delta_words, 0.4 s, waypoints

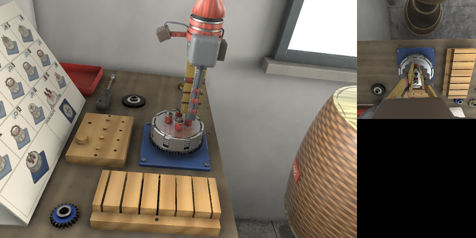R 68 323 540, 0 100 0, 4 0 -100, 16. Base. Camera 1256, 6 55 84, 99 -12 0

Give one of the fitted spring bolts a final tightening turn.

R left 2 up 7 near 1 ccw 4 B500500500
